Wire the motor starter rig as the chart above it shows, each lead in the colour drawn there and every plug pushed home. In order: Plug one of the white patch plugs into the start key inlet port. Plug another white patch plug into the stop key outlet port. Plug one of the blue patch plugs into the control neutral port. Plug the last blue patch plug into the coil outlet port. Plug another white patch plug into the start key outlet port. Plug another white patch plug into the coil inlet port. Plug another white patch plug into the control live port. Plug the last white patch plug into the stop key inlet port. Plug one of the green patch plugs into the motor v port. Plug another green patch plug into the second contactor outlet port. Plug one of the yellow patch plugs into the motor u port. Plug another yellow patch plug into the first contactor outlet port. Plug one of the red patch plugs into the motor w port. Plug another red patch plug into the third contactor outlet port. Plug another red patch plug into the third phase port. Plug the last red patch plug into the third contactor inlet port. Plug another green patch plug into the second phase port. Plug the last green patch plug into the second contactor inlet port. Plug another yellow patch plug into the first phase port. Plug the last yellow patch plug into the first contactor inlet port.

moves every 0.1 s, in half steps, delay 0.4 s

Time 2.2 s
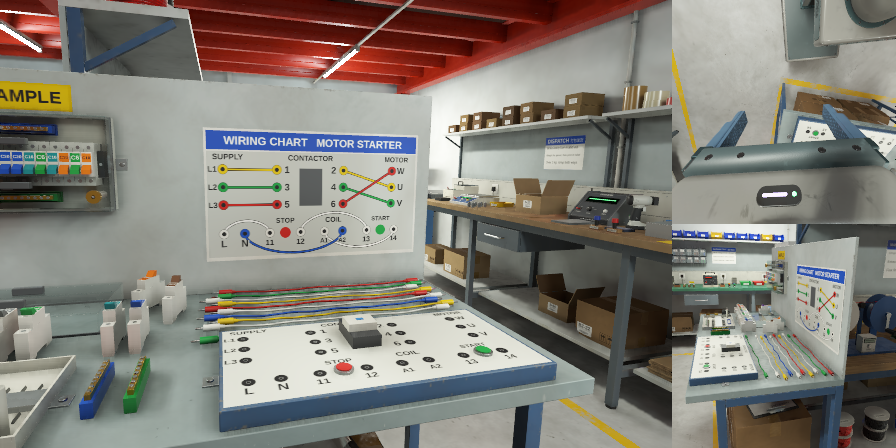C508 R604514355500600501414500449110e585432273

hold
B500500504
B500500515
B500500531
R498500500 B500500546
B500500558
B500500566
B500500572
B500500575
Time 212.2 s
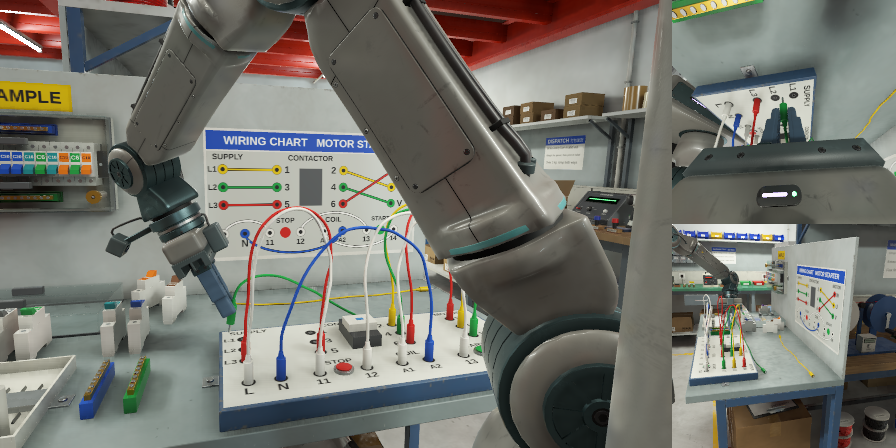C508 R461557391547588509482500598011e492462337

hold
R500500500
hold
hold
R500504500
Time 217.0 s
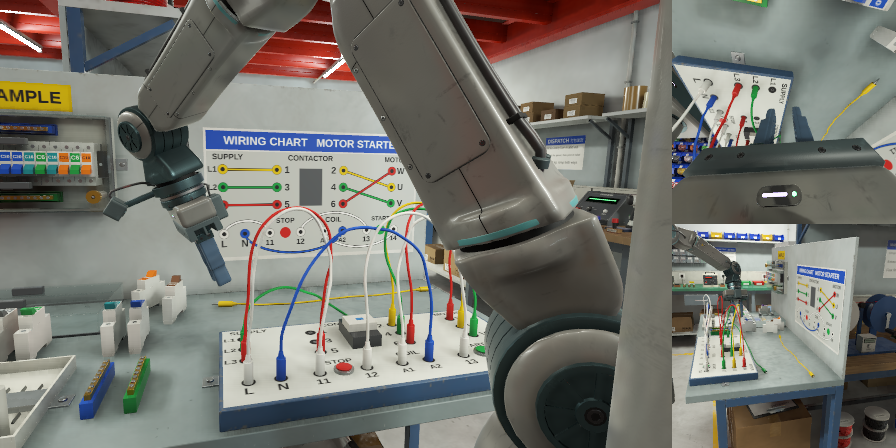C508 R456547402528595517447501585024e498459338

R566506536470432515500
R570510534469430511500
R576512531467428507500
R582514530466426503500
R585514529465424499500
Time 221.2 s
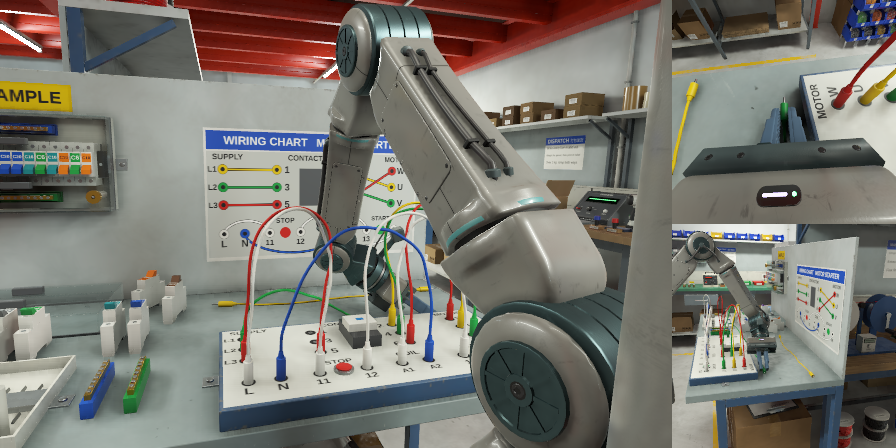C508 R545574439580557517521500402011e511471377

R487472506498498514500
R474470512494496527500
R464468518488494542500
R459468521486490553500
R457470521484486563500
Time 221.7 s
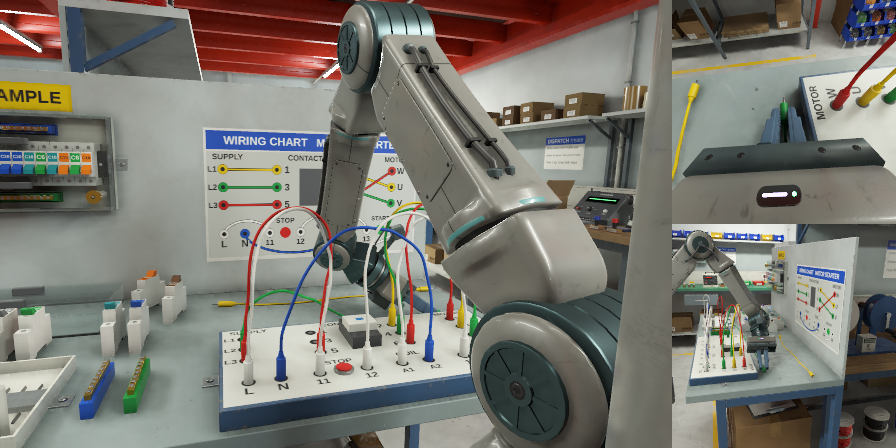C508 R545572439580558517521500402011e512470376

R454474517480484568500
R452478514477482570500
R449482508473478571500
R447484500468476570500
R446486490466472568500
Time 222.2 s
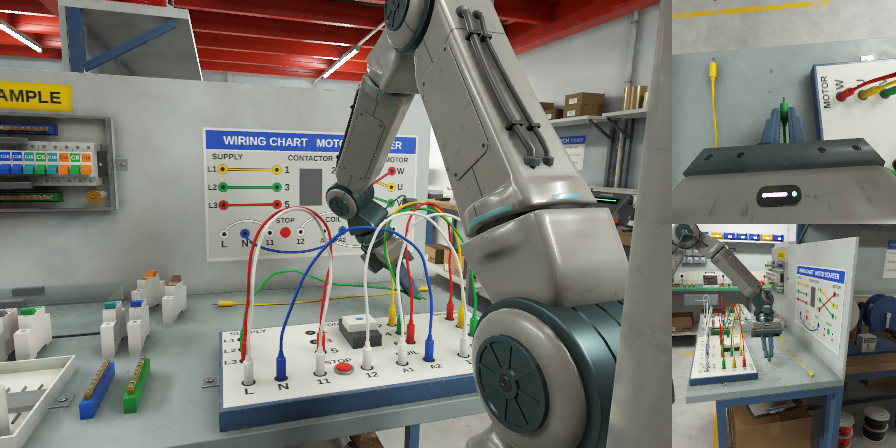C508 R536564443550586514529499404011e527460369

R440490479465470564500
R436492465465470558500
R430492450467470546500
R423492437471468535500
R421492423479470523500
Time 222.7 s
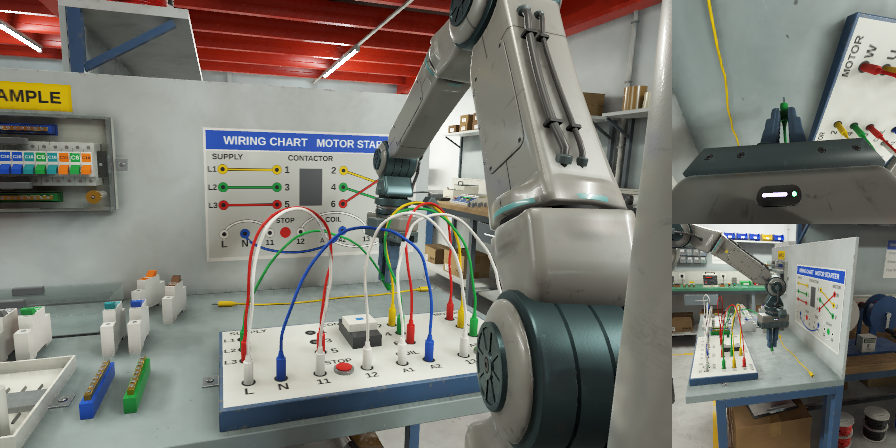C508 R523559444490599493549499413011e545461372

R426494414486472514500
R435494407491474505500
R445496405496478503500
R463498407500484500500
R480500410500490500500
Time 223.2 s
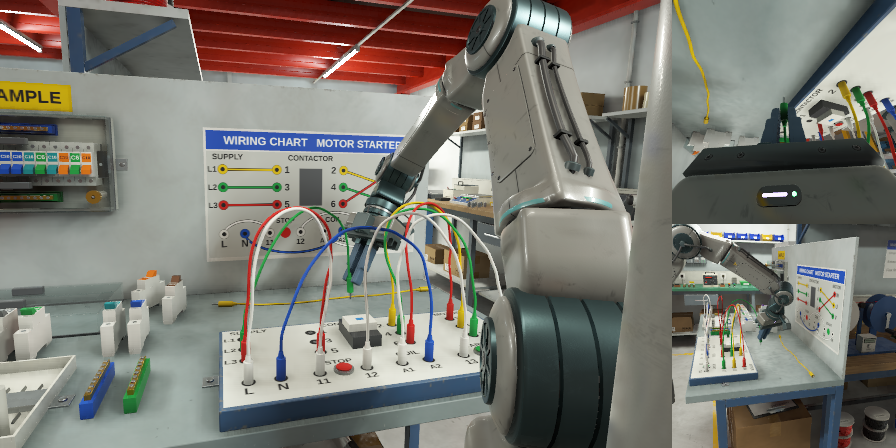C508 R504557430461584461572501430011e551467380

R494504422502496498500
R503508439502498498500
R505512465
R502514488
R500510500
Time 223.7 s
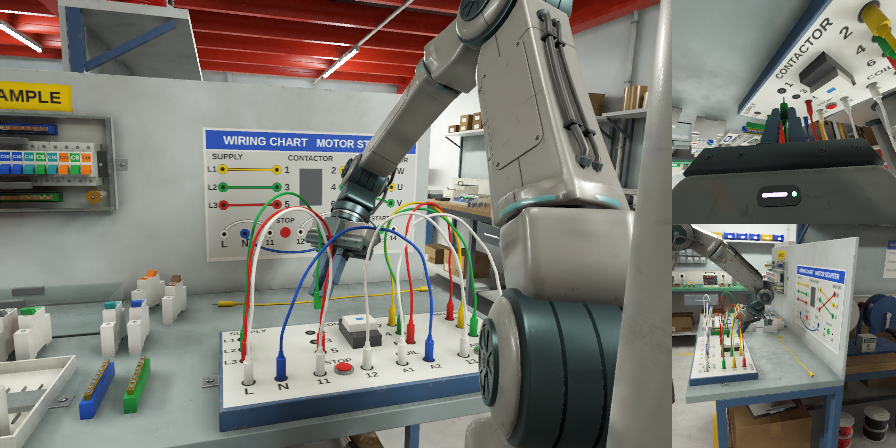C508 R491557405467581452583500444011e546460371

hold
R500500500
hold
hold
hold
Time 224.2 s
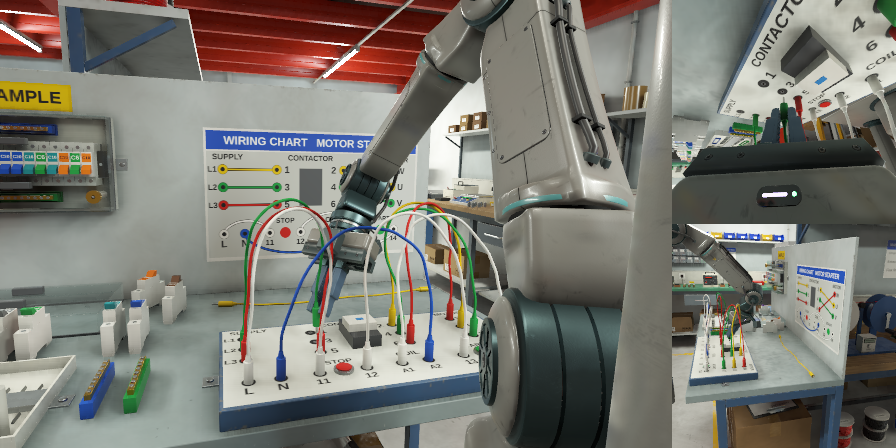C508 R492560397468582452583500445011e546458366

hold
hold
R500502502
R500506502
R498510502
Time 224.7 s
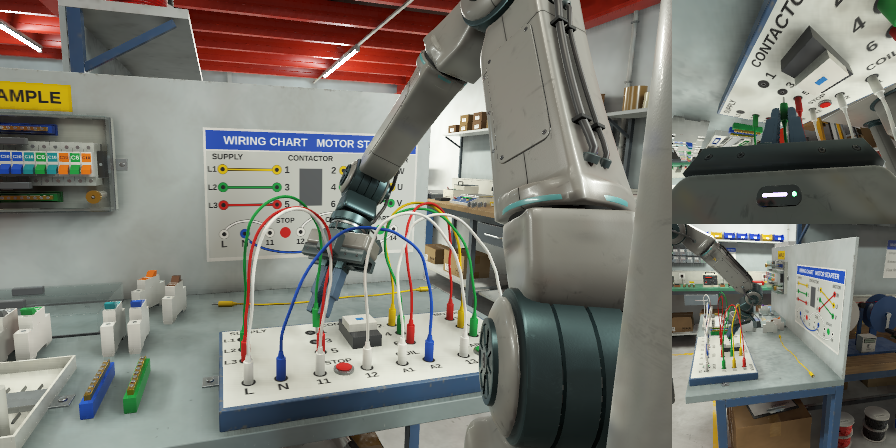C508 R492560397468582452583500445011e546458366

R498510502
R498510500
R497510496
R499508496
R500506498
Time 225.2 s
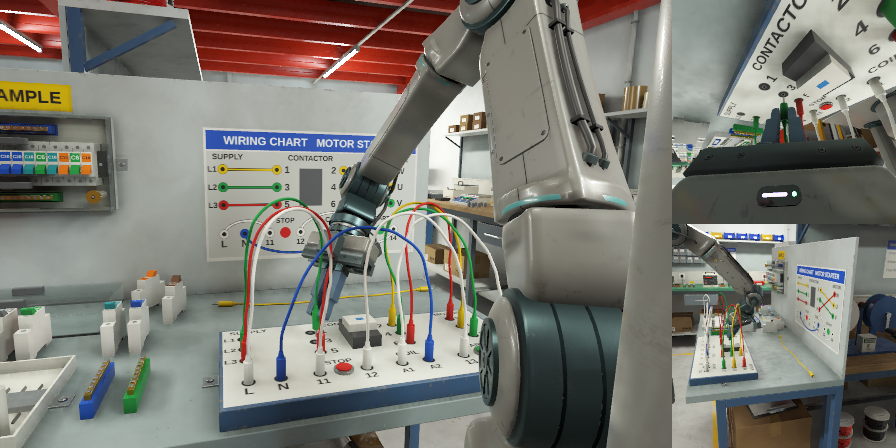C508 R491561397468582452583500445011e546458367

R500506500
R500510500
R500512500
R502514500
R502514500
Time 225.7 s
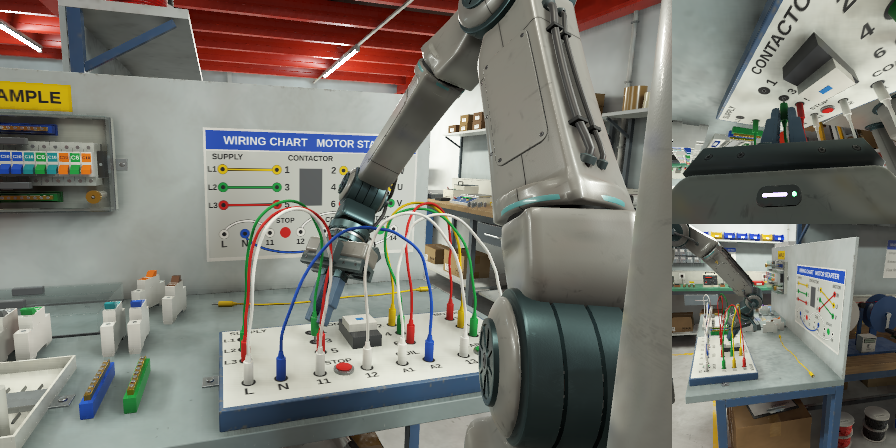C508 R491563397468582452583500445011e546459368

R500516500
R500518500
R500518500
R500514500
R500514500502500500500
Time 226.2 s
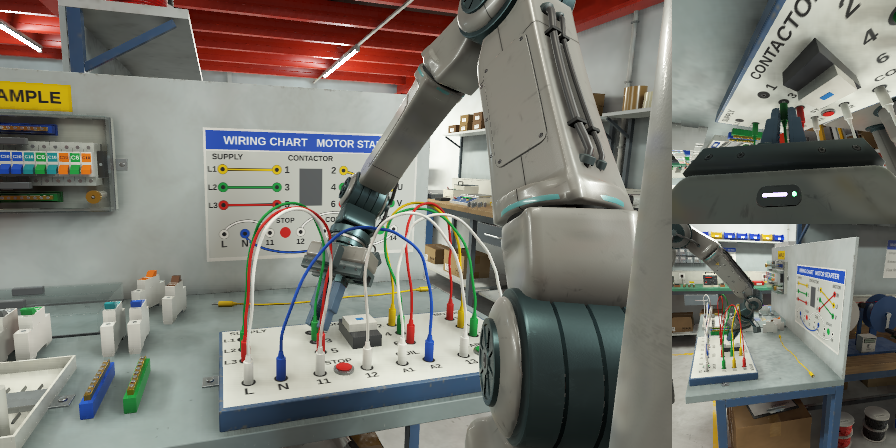C508 R491565397468581452583500445011e546460370

R500510500
R500504500
R500502500
hold
hold
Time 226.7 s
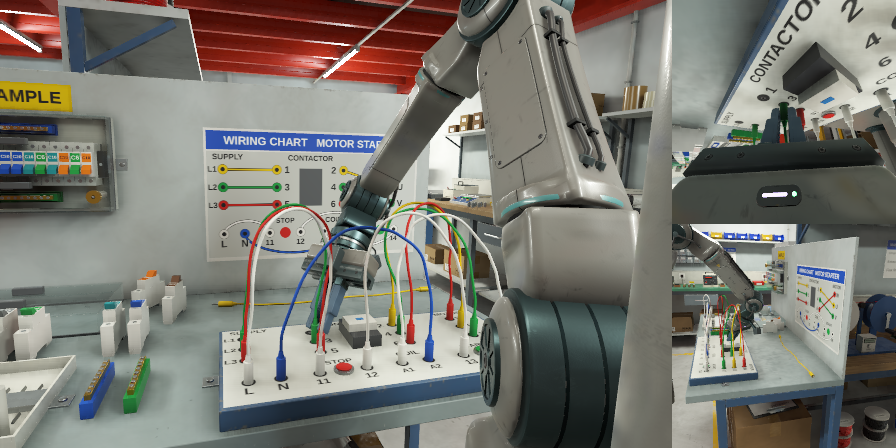C508 R491566397467581451583500445011e546461371

R500502502500500500510
hold
hold
hold
R502494502
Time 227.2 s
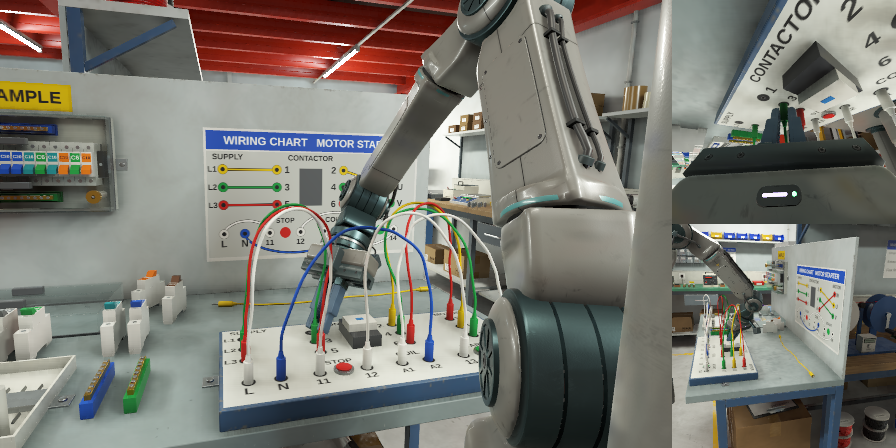C508 R491566397468581452583500445011e546460370

R505486507
R510474515
R514464522
R516454528
R519450529
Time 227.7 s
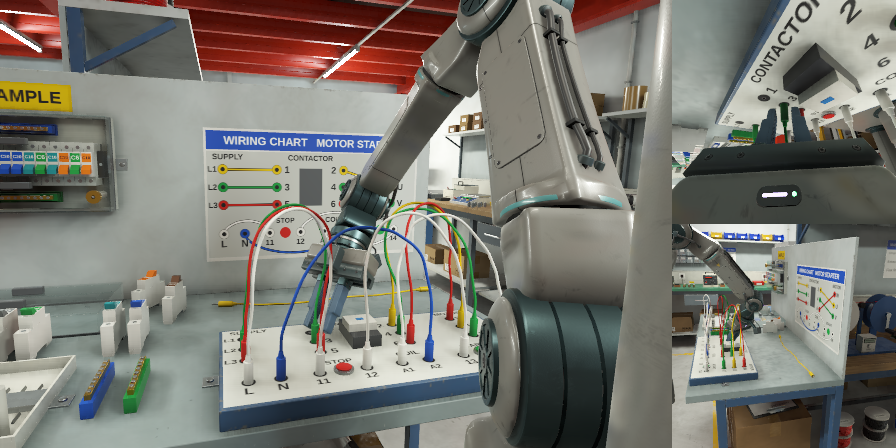C508 R492565397468581452583500445021e546460371

R515452532502506498500
R503458534507514493500
R492464538513526490500
R484470539518536485500
R482474541519544481500
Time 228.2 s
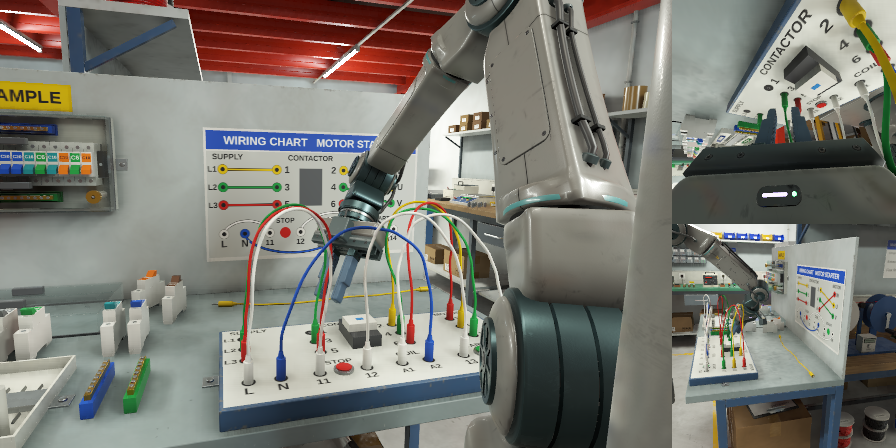C508 R496554404468582452583500444021e547458367

R480480542519552477500
R478484540516558475500
R478488538514564472500
R477492534510568470500
R476496530507572469500
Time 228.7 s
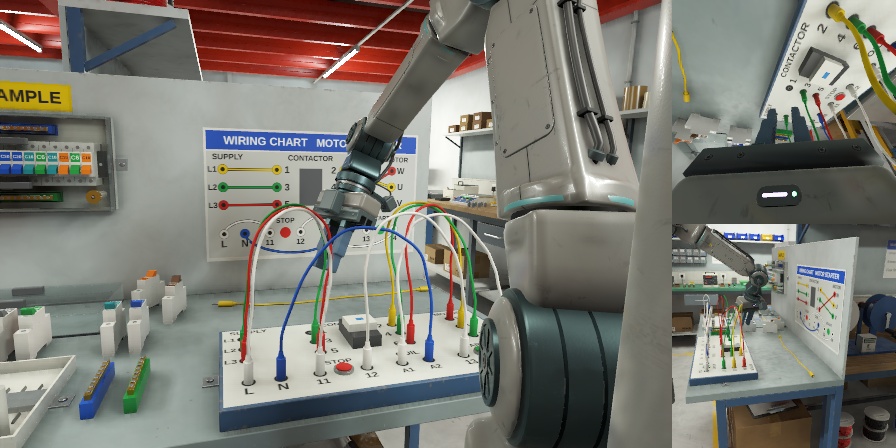C508 R493546414468591474562500422021e544454359

R478498528503576469500
R477500524500580472500
R477504522496582472500
R475506522492582473500
R473508520486584474500
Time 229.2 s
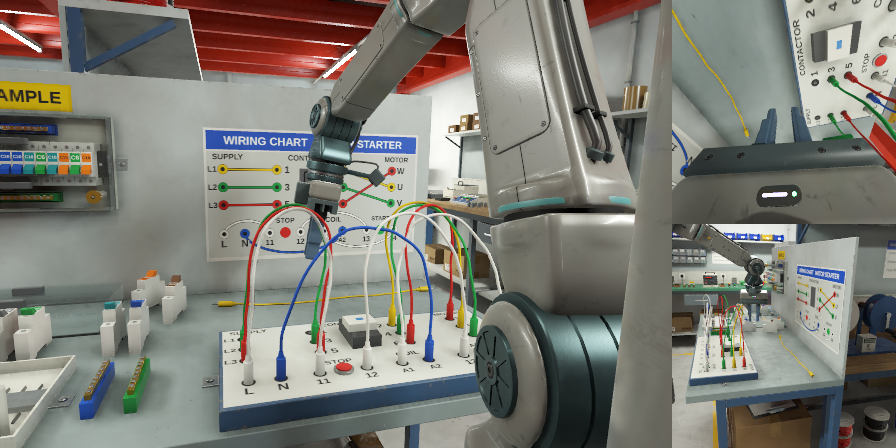C508 R487543423485599499506499400021e537452353

R473508520482586476500
R473510518481588481500
R473512518479588485500
R471512521476588488500
R471512523472588492500
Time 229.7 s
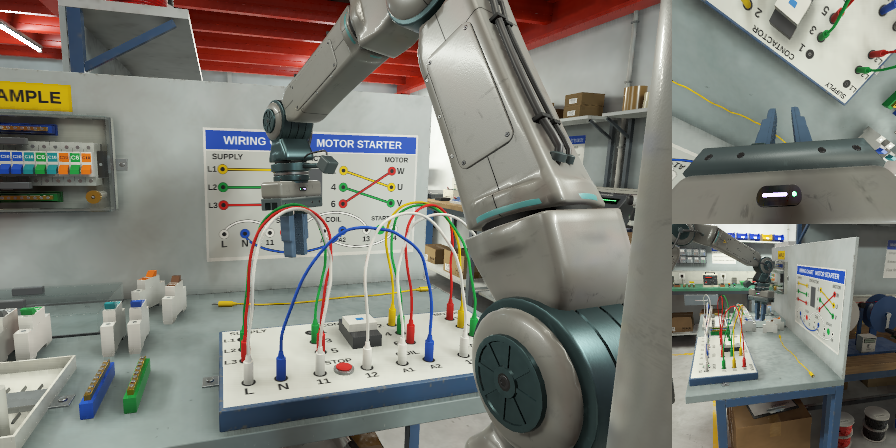C508 R480544429508599493436500424021e525458363

R469514523471588496500
R471514525472588500500
R472514527473588506500
R472514529472586513500
R470512529474582516500
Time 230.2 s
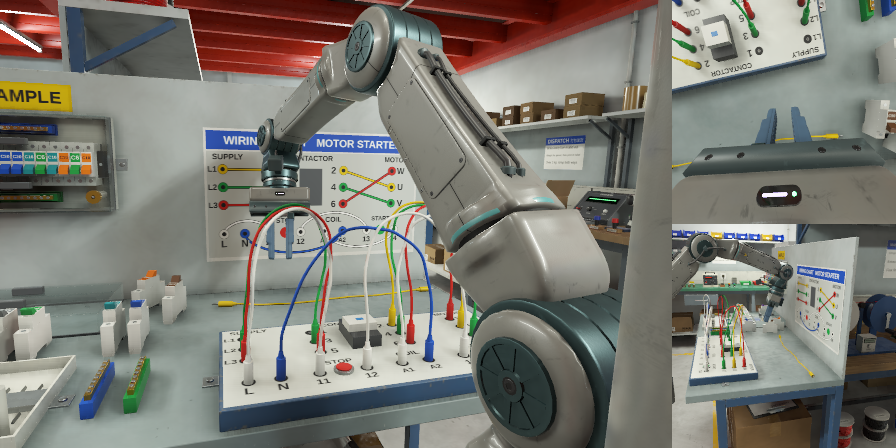C508 R472547434502594465400500494021e514472380

R471514533476580518500
R473514533479576521500
R475514532484570525500
R476514530488562524500
R478516528492556524500
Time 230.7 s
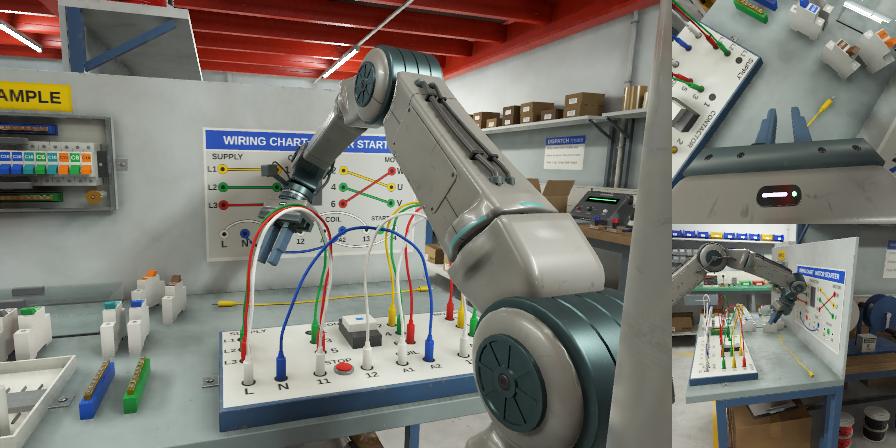C508 R464551442461581456425500566021e518480389

R479518523495548521500
R481518519497538517500
R481516511498524512500
R484518504
R490514500
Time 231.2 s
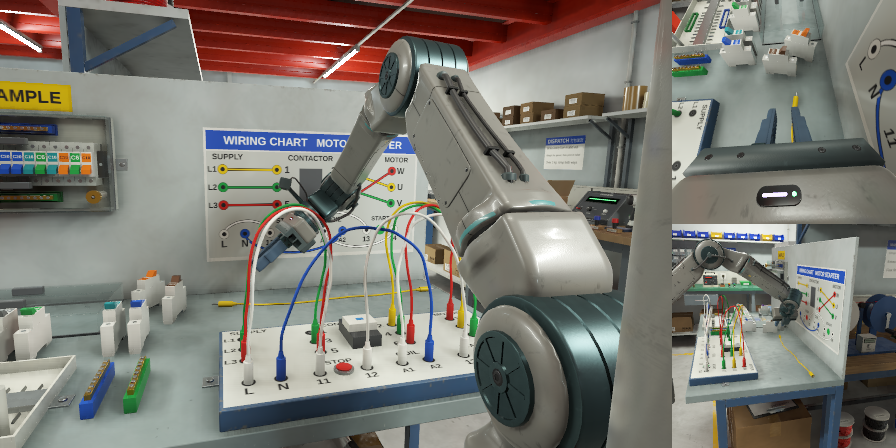C508 R458555450425563480474500596021e526477389

R494508499
hold
hold
hold
R490510498500502500500
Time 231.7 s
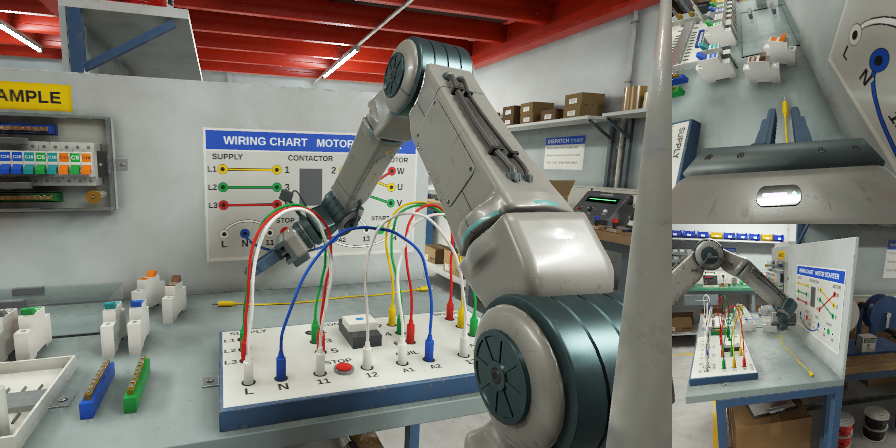C508 R454559452419557490488500599021e527477390

R477524497500504500500
R467536495500504498500
R465540495500504498500
R467540495500504500500
R471538496500504500500
R479532497
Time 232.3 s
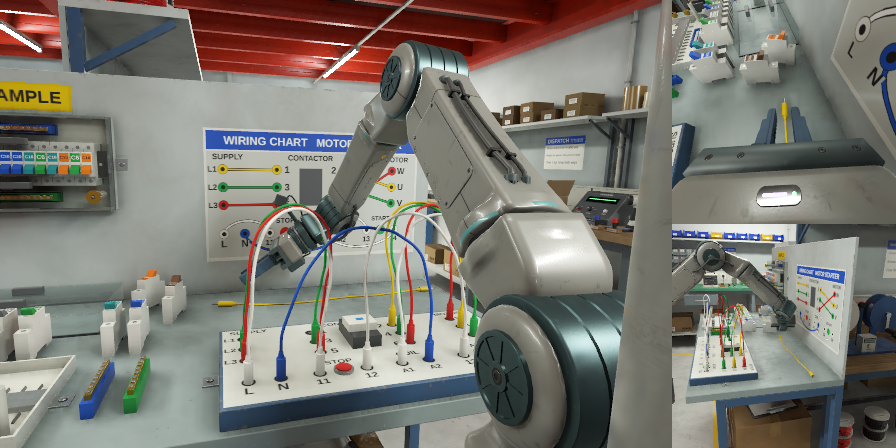C508 R450562452418557492490500599021e526478390

R490524498
R498516500
R502510500
hold
R500502500
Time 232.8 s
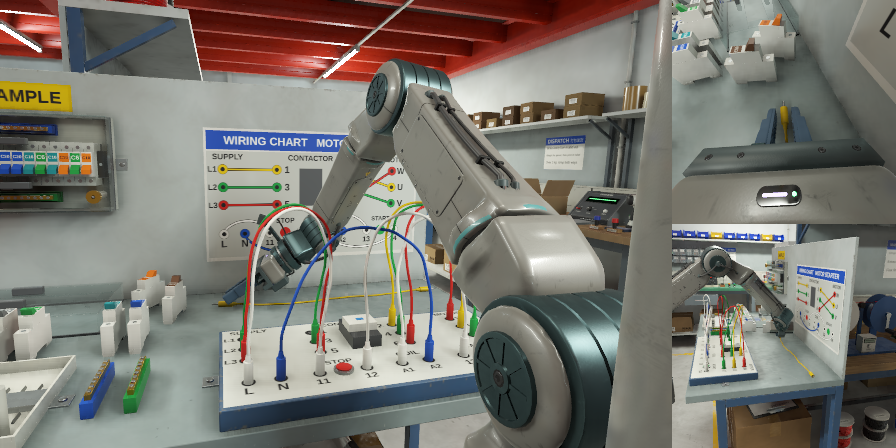C508 R443572451419558493492500600021e522483394

hold
hold
R500500500500500500480
hold
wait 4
R500496500
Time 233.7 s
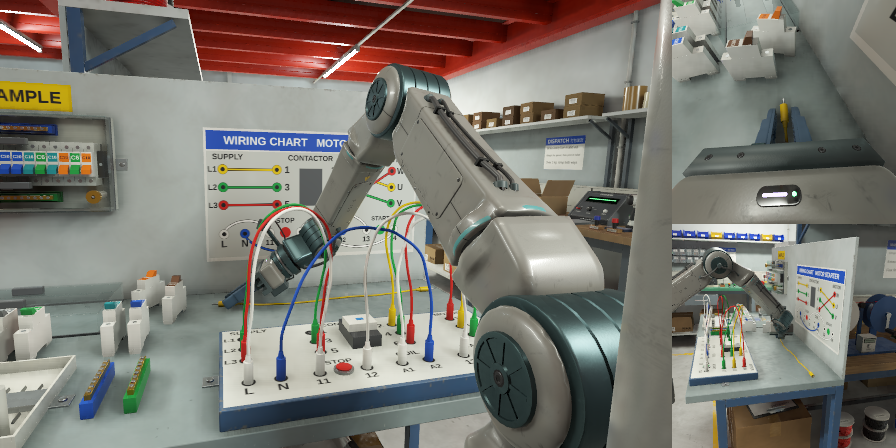C508 R443574451418558494492500600021e522484395

R500486500
R503478491501502492500
R507474477503502479500
R510474460503502467500
R516474449503502455500
R521474440502502447500
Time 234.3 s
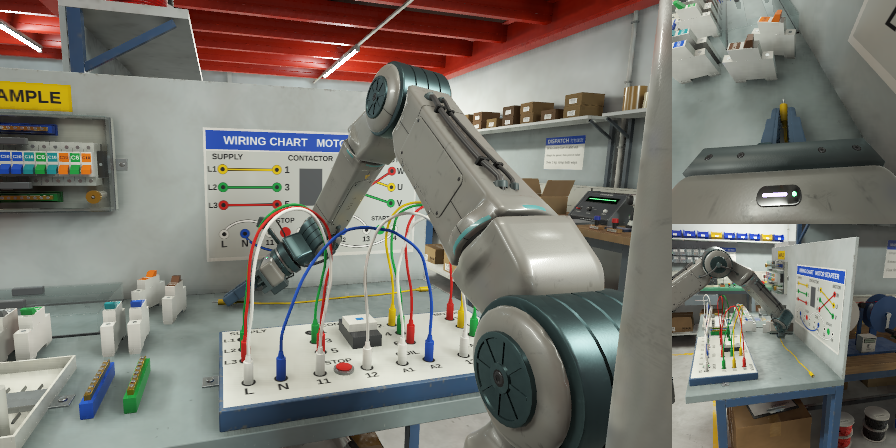C508 R443572451419558494492500600010e522484394

R522474432503502441500
R525476427502502437500
R526478423502504435500
R528480421502504433500
R530480418501504429500
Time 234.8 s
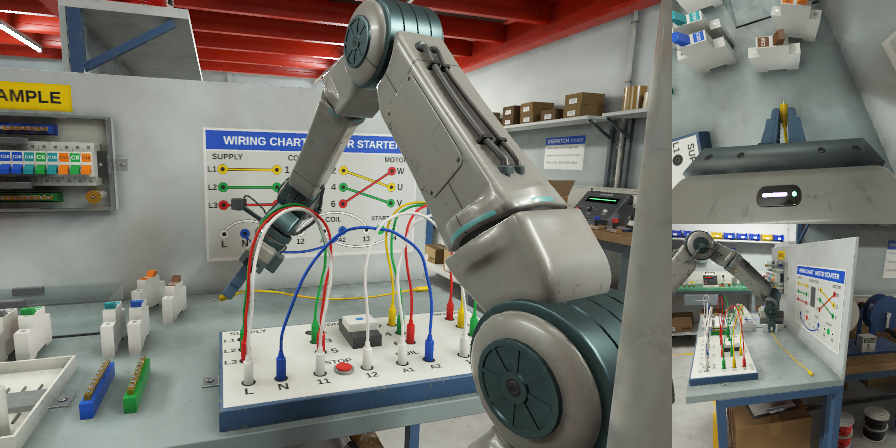C508 R447565438445583497495500600010e514470377

R530480420501504429500
R531482424501506431500
R529486429500506435500
R526490433499504439500
R521496442498504448500
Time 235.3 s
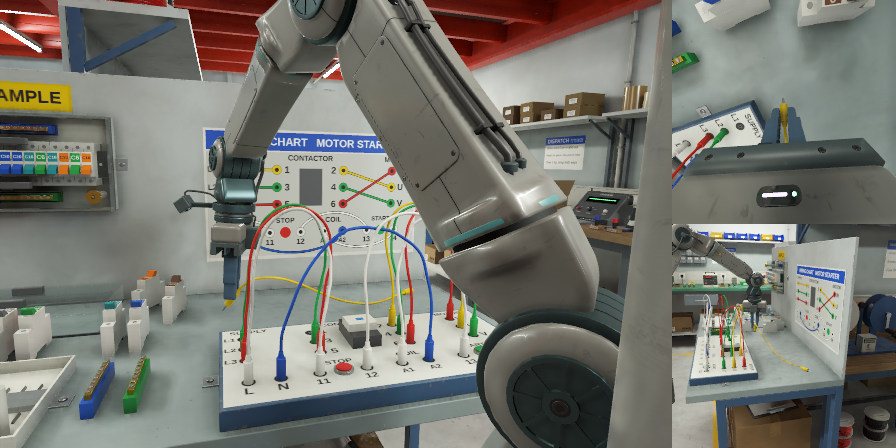C508 R454560417501600500499500600010e500463354

R519500453498504458500
R513506468498502472500
R506514485
R502514498
R502508500500500500500
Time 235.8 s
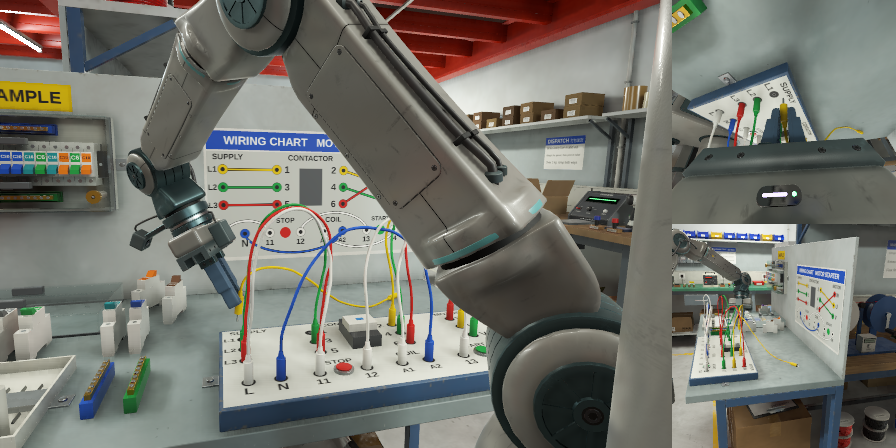C508 R461557400550586499504499600010e486468344

hold
R500500500
hold
R500502500
R498508500
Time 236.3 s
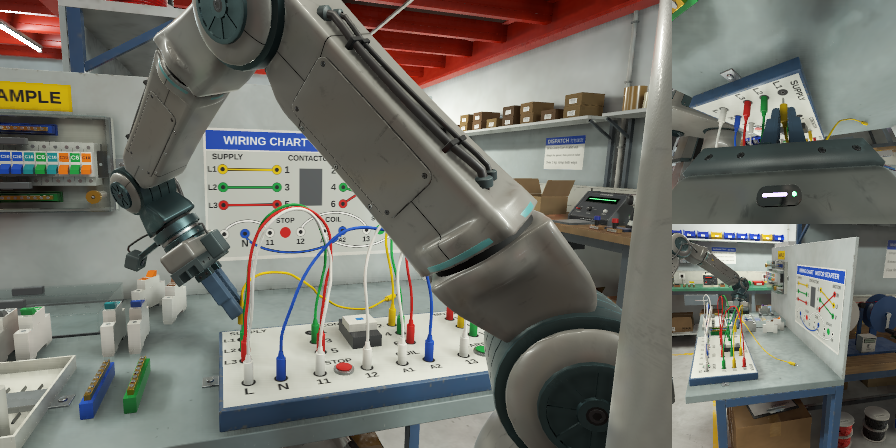C508 R462559397558582498504500600010e482471343

R498512500
R498512500
R502508500
R506508499
R506506501
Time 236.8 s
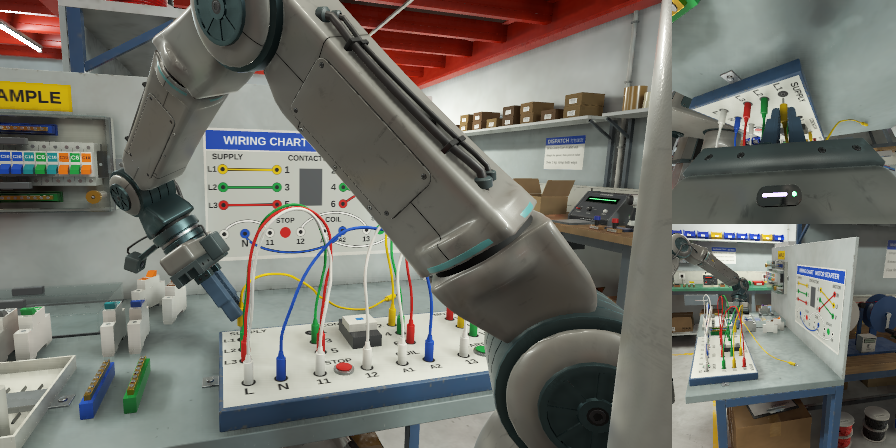C508 R462561397558582498504500600010e481471343

R502506502
R500506500
R500510500
R500512500
R500514500
